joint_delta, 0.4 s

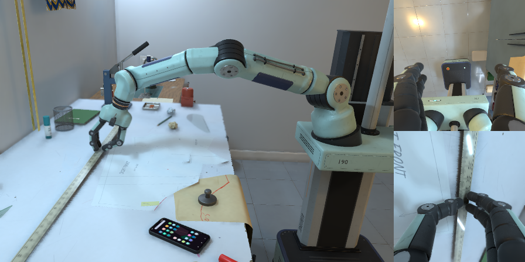R joints 66 51 -53 55 35 57 -35, 81 -1033 32, -3 -37 -93, 0 -93 37, 5, tips 0 -2 173, 15 26 180, -15 25 180. L joints -44 37 -8 80 -39 91 105, 527 -74 295, 0 0 -100, 0 -100 0, 152, tips 0 92 177, 15 -91 178, -15 -91 178. Torso joints 489. Camera 1205 -692 526, -94 0 -35, -1 100 4

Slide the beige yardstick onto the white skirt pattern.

R431388528741535361412495t500509495i500491497m500491497 L500500500500500499500500
